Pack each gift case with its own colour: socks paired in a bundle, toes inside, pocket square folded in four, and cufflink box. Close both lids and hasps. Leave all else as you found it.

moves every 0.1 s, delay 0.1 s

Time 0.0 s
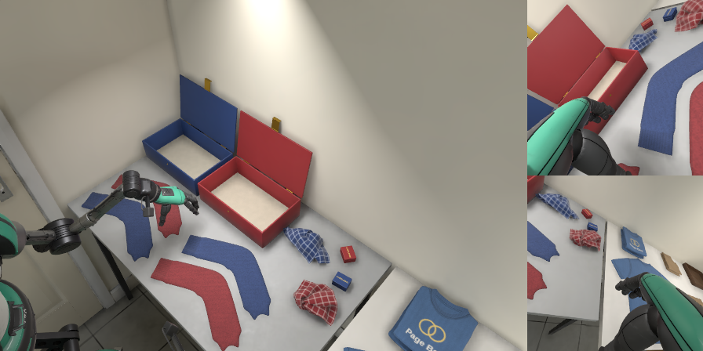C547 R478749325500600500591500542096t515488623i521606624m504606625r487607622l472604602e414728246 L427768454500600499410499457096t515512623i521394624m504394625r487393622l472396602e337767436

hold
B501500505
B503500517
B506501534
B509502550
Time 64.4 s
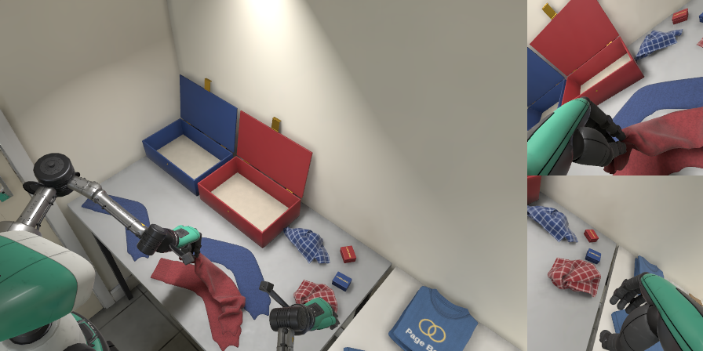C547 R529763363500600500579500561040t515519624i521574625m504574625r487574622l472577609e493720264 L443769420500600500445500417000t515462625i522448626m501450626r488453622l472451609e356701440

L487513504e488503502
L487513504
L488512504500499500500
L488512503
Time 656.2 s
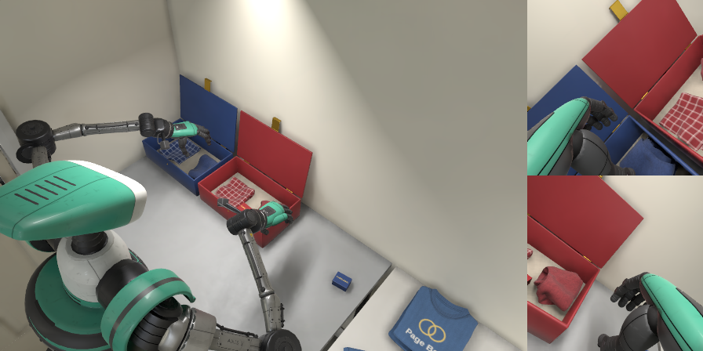C547 R506759440516597517566476572050t515514625i521579626m504579625r488579621l472581610e505746338 L436758527524596513414527456073t515498624i521409625m504409626r487408622l472407608e324706482

R523500464502501498500 L526500472500510500500
R523499465502500498500 L526501472499510501500
R522500466502500498500 L525501474499510501500
R521499468502500498500 L525500475499510501500
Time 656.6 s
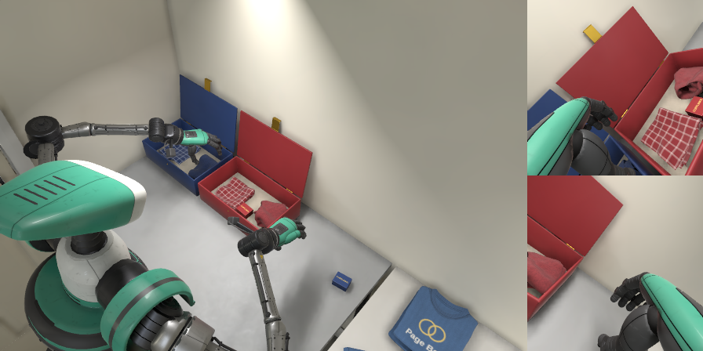C547 R515759426519596521565472571050t515514625i521579626m504579625r488579621l472581610e504736317 L447758516524597509409526468073t515498624i521409625m504409626r487408622l472407608e331704485

R520500469502500498500 L524501477500510500500e518493506
R519499471502500499500 L522501478500509500500
R518499472502501499500 L521500480500508500500
R516499475 L519500482499508501500
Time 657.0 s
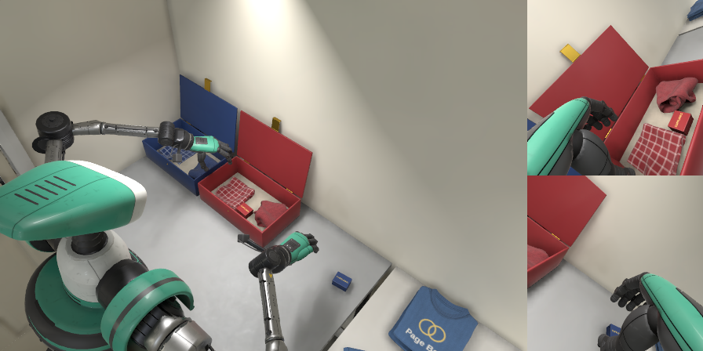C547 R523759414521595523564468570050t515514625i521579626m504579625r488579621l472581610e500718301 L456758506525597506405526481073t515498624i521409625m504409626r487408622l472407608e338702487

R514500478501500499500 L517501484499507501500
R513500482 L514501486499506501500
R511500485501500499500 L512501489500505500500
R507500491 L507500494
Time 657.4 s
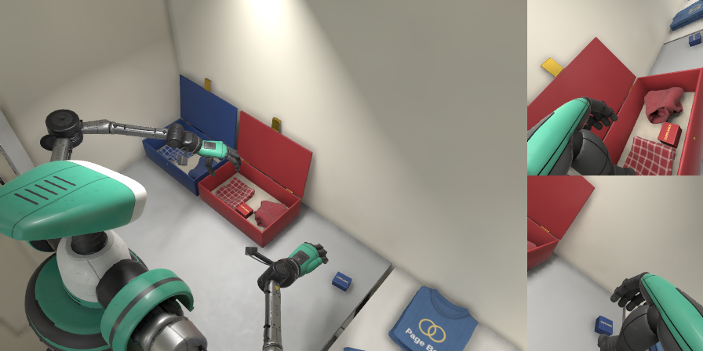C547 R529759405523594524564467569050t515514625i521579626m504579625r488579621l472581610e494701294 L463759500524597503403524489073t515498624i521409625m504409626r487408622l472407608e345702489

hold
R500499499
hold
hold
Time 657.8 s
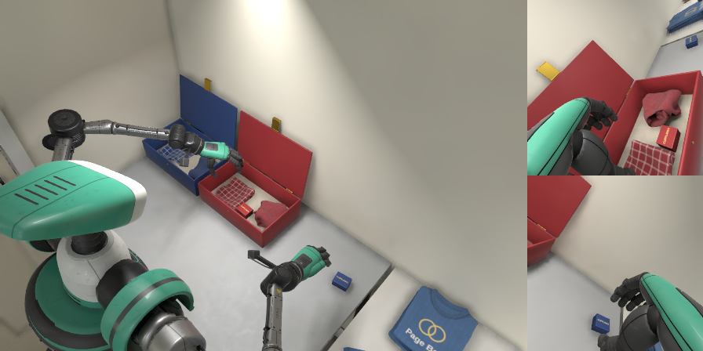C547 R530759404523594525564466569050t515514625i521579626m504579625r488579621l472581610e493698293 L464759499524597503403524491073t515498624i521409625m504409626r487408622l472407608e347702489

B497498495
B488492482
B478486466
B473483458
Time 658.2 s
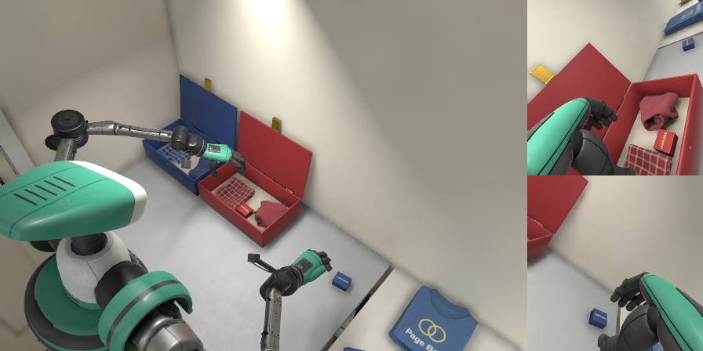C547 R530759397524594523566467567050t515514625i521579626m504579625r488579621l472581610e491697289 L468760494524597501403524494073t515498624i521409625m504409626r487408622l472407608e349702488

B475485462
B485490476
B495495486
B500495482
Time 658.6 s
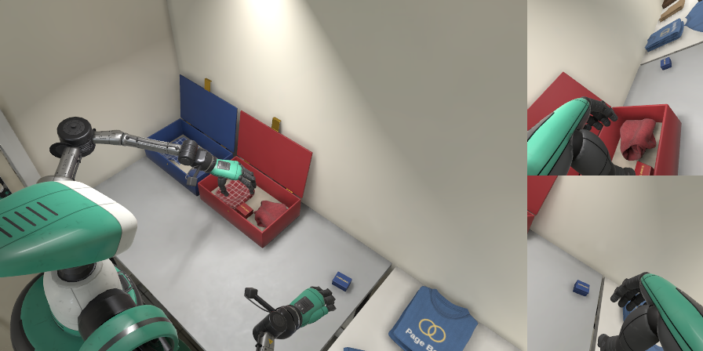C547 R530758372526594523572465561050t515514625i521579626m504579625r488579621l472581610e480697269 L476758474525597501403525503073t515498624i521409625m504409626r487408622l472407608e358702481

B500491468
B500486453
B499482440
B499479431
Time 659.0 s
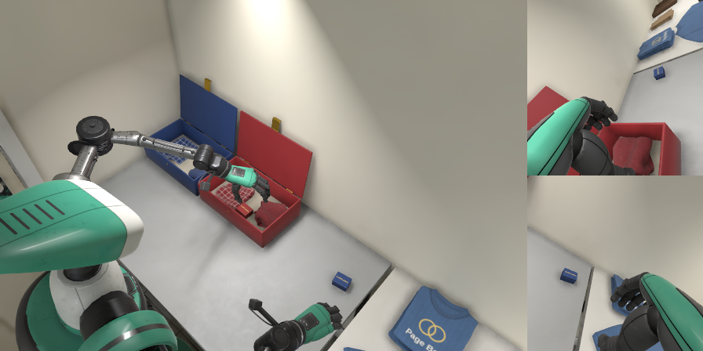C547 R534759357528594519577466554050t515514625i521579626m504579625r488579621l472581610e475697260 L490759464524597497404525512073t515498624i521409625m504409626r487408622l472407608e370702480

B499478425
B499479423
B499479424
B499480431
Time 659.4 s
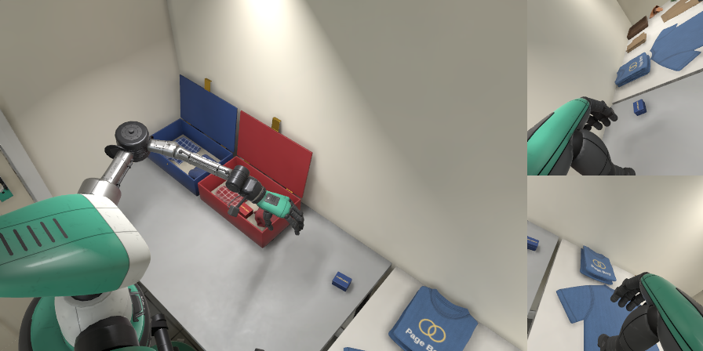C547 R536759319531594513587466536050t515514625i521579626m504579625r488579621l472581610e458697237 L516759433523597492408524532073t515498624i521409625m504409626r487408622l472407608e401702474

B499482440
B499486452
B500491467
B500496483
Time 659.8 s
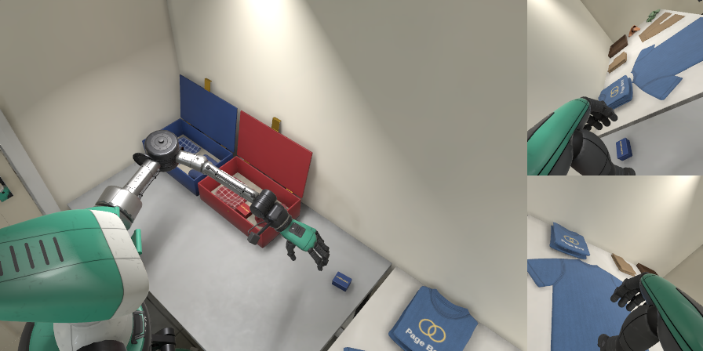C547 R531759291533594508591466522050t515514625i521579626m504579625r488579621l472581610e440697221 L529759406522597489415524546073t515498624i521409625m504409626r487408622l472407608e425702465

hold
hold
hold
hold
